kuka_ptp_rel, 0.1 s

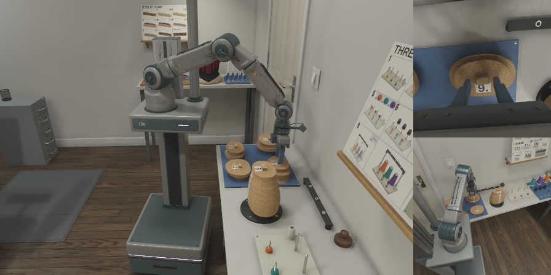R joints -68 61 8 80 -11 40 -17, 233 576 83, 0 0 -100, 99 13 0, 44. Torso joints 600. Base. Camera 1455 407 740, -90 -12 -42, -12 99 -2

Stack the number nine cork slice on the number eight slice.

PTP_REL {A1 -0.02, A2 0.29, A3 -0.02, A4 -0.14, A5 -0.03, A6 -0.16, A7 0.01}
